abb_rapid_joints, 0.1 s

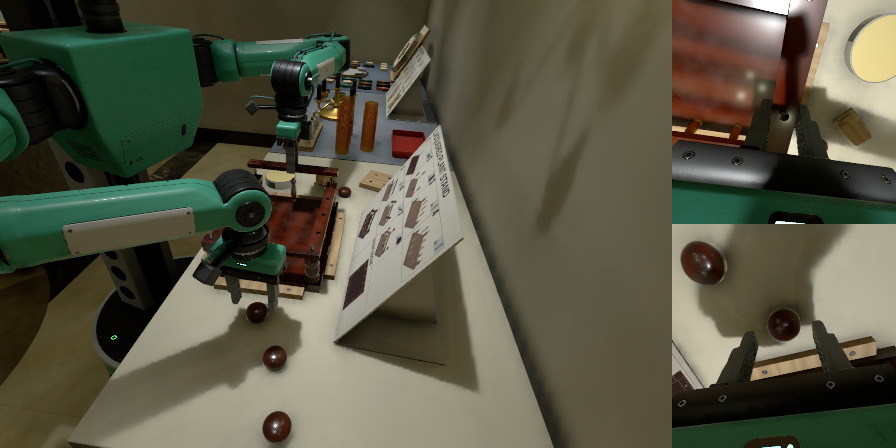R joints 89 52 -95 104 -92 84 -48, 579 -274 46, 0 0 -100, -99 -17 0, 58. L joints 96 33 -90 118 96 -90 -80, 467 84 126, -1 0 -100, -26 97 0, 25. Torso joints 535. Base. Camera 844 -609 514, -28 76 -58, 93 37 5
T_ROB_R: MoveAbsJ [89.5,51.9,-95.1,103.8,-91.8,84.4,-47.6], vmax, fine, tool0;
T_ROB_R: g_MoveTo 58.4;
T_ROB_L: MoveAbsJ [95.8,33.2,-89.9,118.4,96.0,-90.4,-79.6], vmax, fine, tool0;
T_ROB_L: g_MoveTo 25.4;
Set_torso [535.3];
Set_base [0.0,0.0,0.0];

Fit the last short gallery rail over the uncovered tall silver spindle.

T_ROB_L: MoveAbsJ [95.7,33.3,-90.0,118.5,95.8,-90.3,-79.6], vmax, fine, tool0;
T_ROB_L: g_MoveTo 0.0;
Set_base [-0.1,0.1,0.0];
